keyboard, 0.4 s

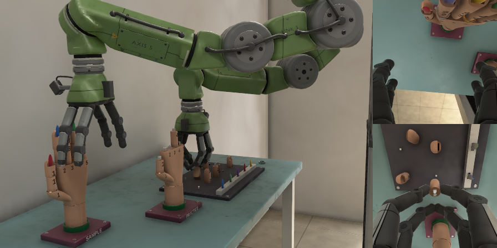R 9 297 1100, 0 100 0, 89 1 -47, 12, tips 18 -14 146, 18 15 146, -18 5 146, -18 -6 146. L -187 174 781, 0 100 0, 39 0 92, 126, tips 18 74 147, 18 -74 147, -18 -74 147, -18 74 147. Base. Camera 1185, -1 16 99, 100 3 0

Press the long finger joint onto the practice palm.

R> a49 r70 s34 x12
